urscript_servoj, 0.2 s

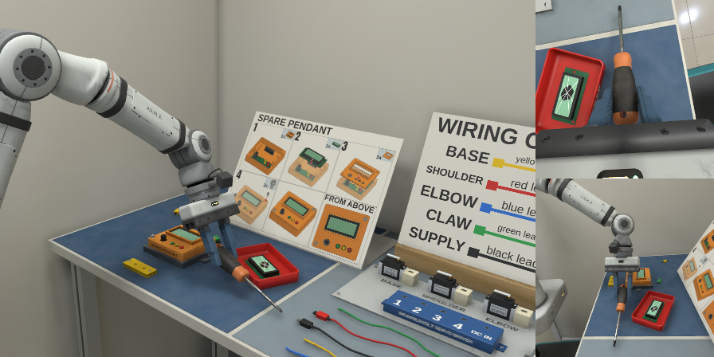R joints 9 19 108 -33 58 -70, 520 -176 65, -8 -45 -89, -98 18 0, 33. Torso joints 370. Camera -247 -787 566, 79 52 -32, 56 -83 2
servoj([0.1557, 0.3344, 1.8822, -0.5688, 1.0193, -1.2208])
rq_move(179)
set_torso([0.370])

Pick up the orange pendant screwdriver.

servoj([0.3196, 0.2940, 1.7274, -0.2079, 1.1173, -1.5503])
rq_move(255)
